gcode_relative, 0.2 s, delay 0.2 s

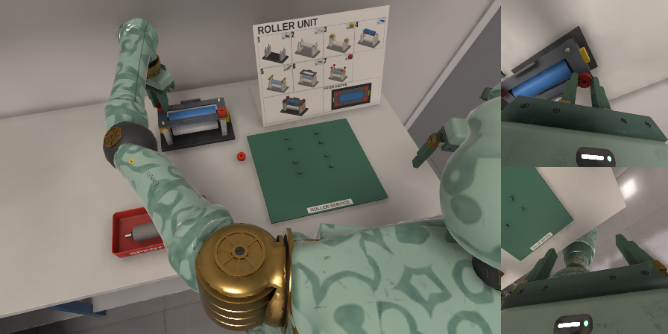R 350 -177 1067, 0 0 -100, -9 -100 0, 110. L 560 525 979, -2 1 -100, 41 91 0, 24. Base. Camera -5 225 1584, 52 3 -85, 7 -100 0

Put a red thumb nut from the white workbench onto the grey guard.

T2 G91 G1 X0.1 Y0.1 Z0.0 A-0.5 B0.1 C-23.5 S0.1
